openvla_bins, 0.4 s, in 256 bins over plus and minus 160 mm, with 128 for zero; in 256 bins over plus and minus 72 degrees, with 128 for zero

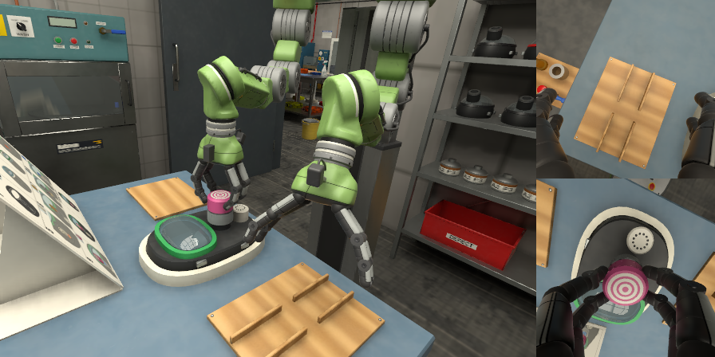R -107 44 691, -7 92 40, 90 23 -37, 41, tips 19 -29 146, 18 28 146, -18 28 146, -18 -28 146. L 56 123 460, -27 96 -2, -88 -24 41, 126, tips 18 90 136, 18 -90 137, -18 -90 136, -18 90 137. Base. Camera 435, 6 -92 -39

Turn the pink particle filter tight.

128 128 128 122 205 161 53 128 128 128 128 128 128 128 128 128 128 128 128 128 128 128 128 128 128 255 128 128 128 128 128 128 128 128 128 128 128 128 128 128 128
